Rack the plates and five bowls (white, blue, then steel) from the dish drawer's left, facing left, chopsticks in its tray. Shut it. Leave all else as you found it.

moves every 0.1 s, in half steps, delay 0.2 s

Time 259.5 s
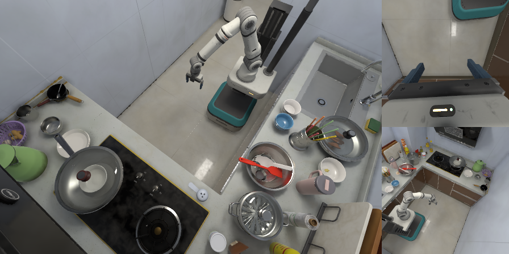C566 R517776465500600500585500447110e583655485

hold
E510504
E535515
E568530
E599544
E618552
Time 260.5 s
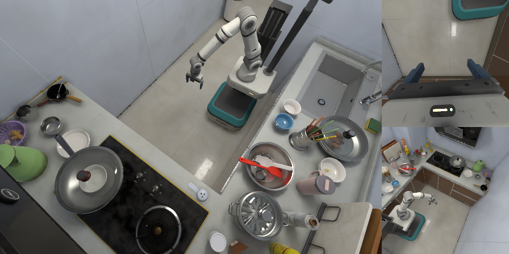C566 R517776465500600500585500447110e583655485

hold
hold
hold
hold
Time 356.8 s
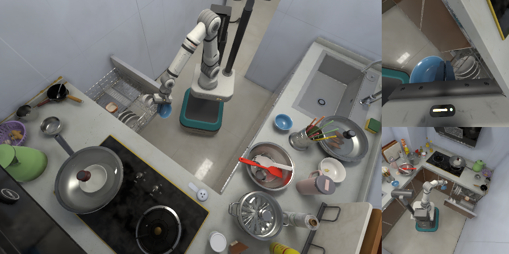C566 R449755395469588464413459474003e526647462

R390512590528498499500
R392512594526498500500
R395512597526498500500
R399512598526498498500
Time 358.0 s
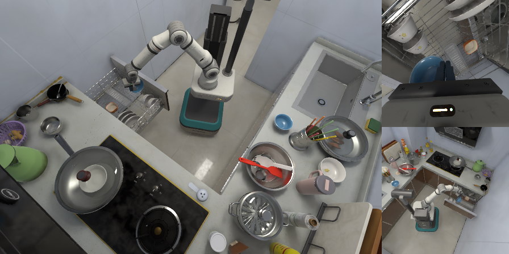C566 R397778450473596505413478456003e486665464

R497526505
R500510502
hold
hold
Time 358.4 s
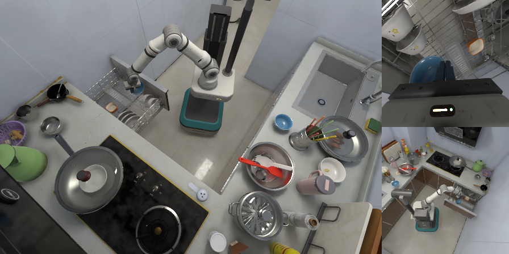C566 R396786452473596506413478456003e481668464

R502516500501500504500
R504534499500498510500
R506552501496496515500
R507558503497496517500
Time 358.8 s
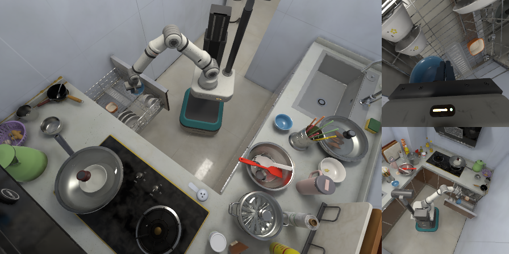C566 R396790452469595505414475455003e481669463

R511560502498496513500
R512556498499498506500
R510550496
R509544494500500502500
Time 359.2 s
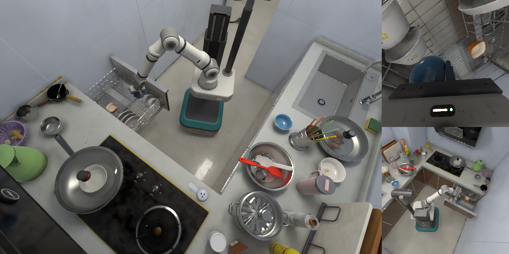C566 R399802452461592502418466454003e476673463

R511536494
R511530494
R507528495
R503522495
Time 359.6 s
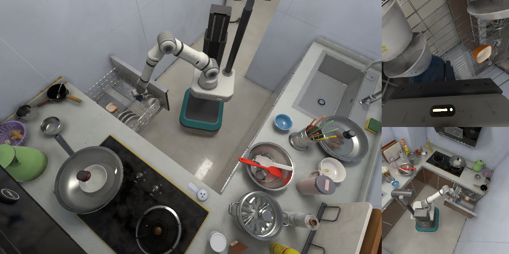C566 R401811451460592501418465454003e472678461

R502514500
R500508500498500500510
R498504502498500500509
hold
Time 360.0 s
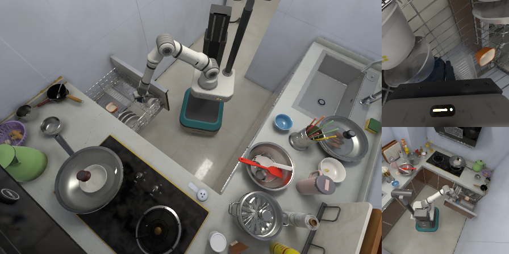C566 R402814450460592502418465454010e471679460

hold
hold
hold
R508484497
R517468495
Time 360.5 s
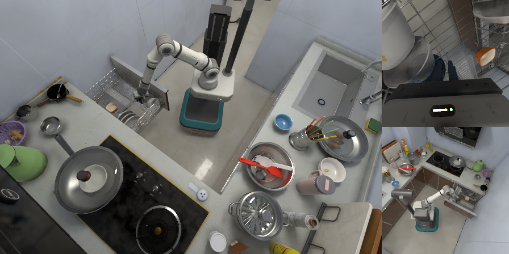C566 R401814450460592501418465454012e471680460

R524444496
R523426494
R516410485
R510402474500500498500
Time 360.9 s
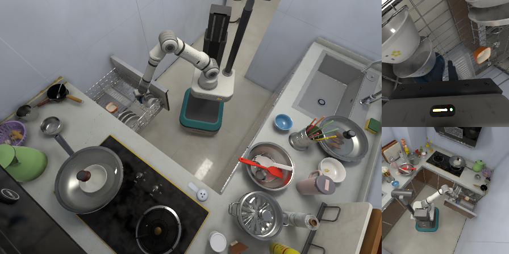C566 R405803449460592501419465454012e479671461

R505392461
R509386448496500499500
R528400426492498499500
R549424408486498498500
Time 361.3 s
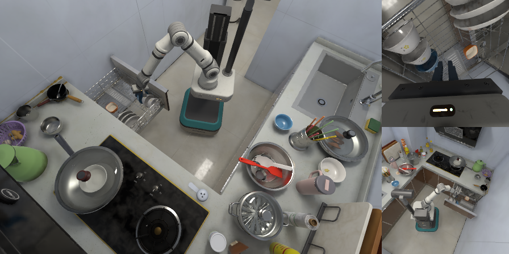C566 R407780441460592501418465454012e494660461

R570454399482500499500
R582476397477500498500
R592490397475500498500
R597496400475500496500
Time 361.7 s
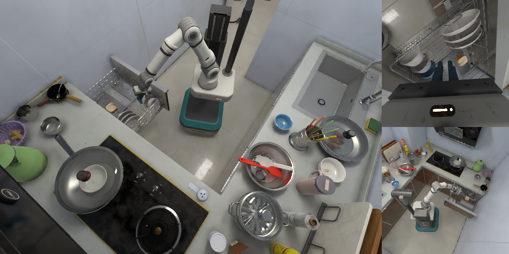C566 R423768418461591487418459460012e507653458

R602496406475502496500
R604494409473502496500
R609494412473502495500
R609492414473504495500
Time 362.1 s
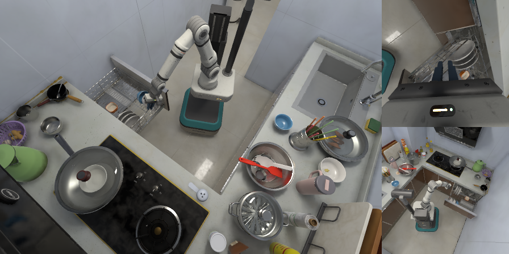C566 R442767400462588472417454467012e518650457

R612490418473504495500
R617488423472506493503
R619484427470506493500
R622480428470508493500
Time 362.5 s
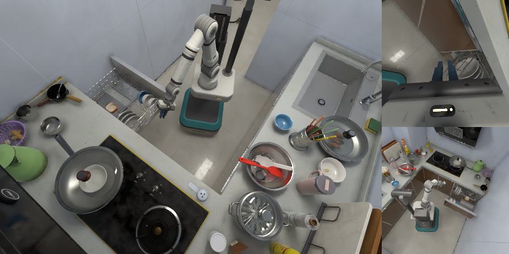C566 R469764381465582455414452481015e528647457

R626476432470510491500
R627472434470510489500
R626468440468510489500
R624466444468510489500
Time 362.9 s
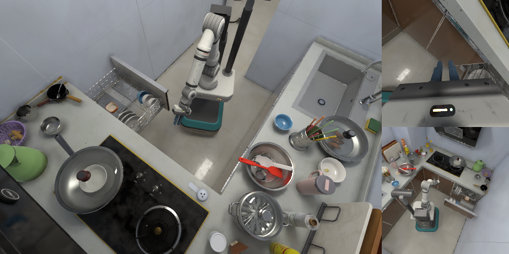C566 R495759367465572440411455498015e537646458

R625464450467512487500
R626464454467514485500
R627462460469514483500
R626460464469514483503
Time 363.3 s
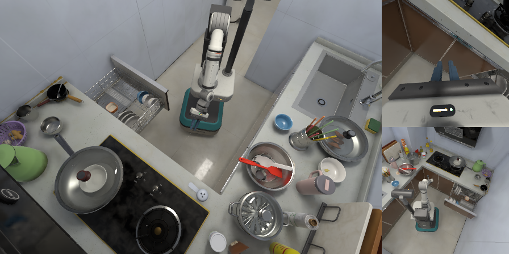C566 R522751356465560428408465517015e544645460

R627460470471514483500
R628462476473512482500
R629464484477512482500
R629466492478512479500
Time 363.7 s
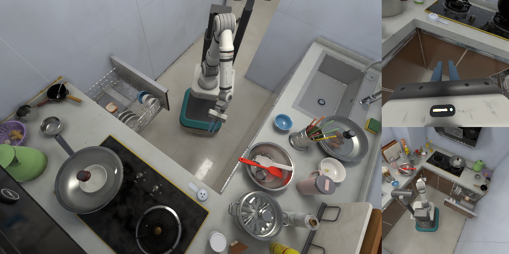C566 R546744351464549421407480530015e551646458

R630470502480512479500
R629472508481512481500
R629476517484512480500
R628480525486510480500
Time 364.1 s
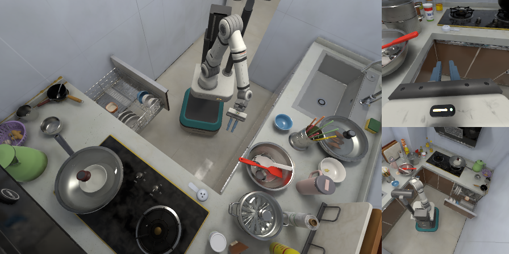C566 R577736351462541417409501542018e560647456

R628482535489510482500
R625486544491510483500
R622490550495508483500
R619492557495508483500
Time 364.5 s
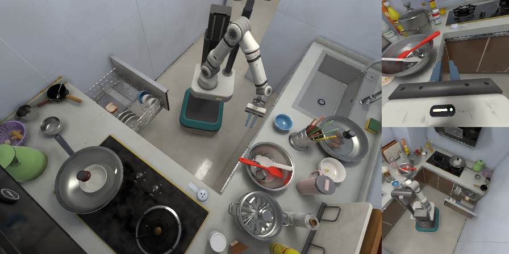C566 R605733360461540417414517548018e571649455

R615496566497508482500
R612498572497506484500
R607498577500506486500
R603504578502506486500
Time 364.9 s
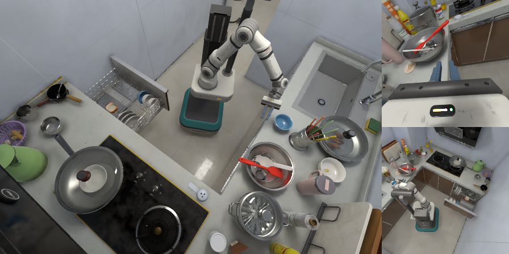C566 R627732372462543418419527552018e583653458

R592518563502504487500
R576532544503504491500
R552538518501502496500
R528532499
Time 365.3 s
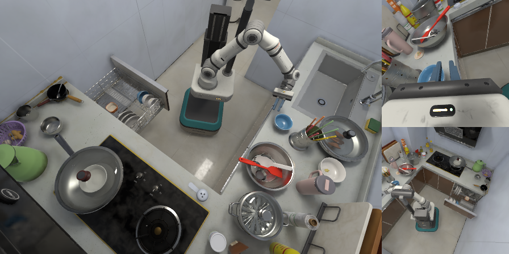C566 R648737387462547420424534556018e595658460

R511518492
R503506495
hold
hold
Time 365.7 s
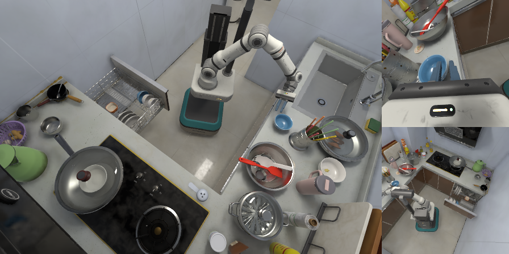C566 R651740386462547420424534556018e599661459

R493508485
R489518471
R486528466
R488530467
